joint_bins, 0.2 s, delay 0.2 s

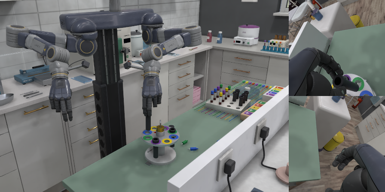R joints 106 101 -94 119 72 -52 46, 379 -441 245, 0 0 -100, 92 -39 0, 45, tips 15 17 124, 24 77 125, 7 77 126, -10 40 66, -21 39 60. L joints -2 95 -98 74 71 -55 45, 516 -161 225, 0 0 -100, -77 64 0, 20, tips 15 -29 124, 23 -63 125, 6 -64 126, -10 -43 56, -22 -41 51. Torso joints 702. Base. Camera 1278 -729 677, -75 54 -38, 59 80 -2

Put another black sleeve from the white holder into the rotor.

128 128 128 128 128 128 127 121 128 128 128 128 128 128 128 128 128 128 128 128 128 128 128 126 126 127 126 126 129 128 13 128 128 128 128 128 128 128 128 128 128 128 128 128 128 128 128 128 128 128
